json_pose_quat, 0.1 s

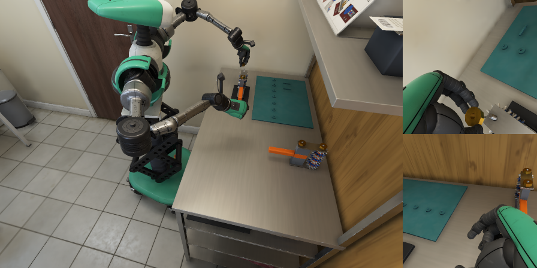R 457 -192 196, 16 63 -76, 97 -25 -1, 27, tips 15 17 124, 15 76 126, 6 43 74, -10 40 66, -21 39 59. L 560 258 194, 0 -1 -100, -67 -74 0, 22, tips 14 -27 125, 23 -65 126, 6 -64 126, -10 -43 56, -22 -42 51. Base. Camera 261 -956 815, 2 70 -71, 100 -4 -1
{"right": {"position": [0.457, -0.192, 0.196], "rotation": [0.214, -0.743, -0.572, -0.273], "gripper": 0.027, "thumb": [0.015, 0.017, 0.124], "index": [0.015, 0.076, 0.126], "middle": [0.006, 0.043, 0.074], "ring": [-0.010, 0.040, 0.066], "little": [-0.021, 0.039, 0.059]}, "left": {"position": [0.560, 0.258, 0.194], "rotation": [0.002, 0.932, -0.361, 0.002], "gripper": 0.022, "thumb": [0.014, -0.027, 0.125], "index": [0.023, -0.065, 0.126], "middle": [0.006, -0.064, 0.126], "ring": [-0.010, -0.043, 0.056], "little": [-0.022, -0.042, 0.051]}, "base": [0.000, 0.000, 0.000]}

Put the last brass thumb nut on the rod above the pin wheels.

{"right": {"index": [0.015, 0.076, 0.125]}, "left": {"position": [0.569, 0.248, 0.191], "gripper": 0.007, "thumb": [0.015, -0.040, 0.122], "index": [0.023, -0.059, 0.124], "middle": [0.006, -0.057, 0.123], "little": [-0.021, -0.041, 0.052]}}
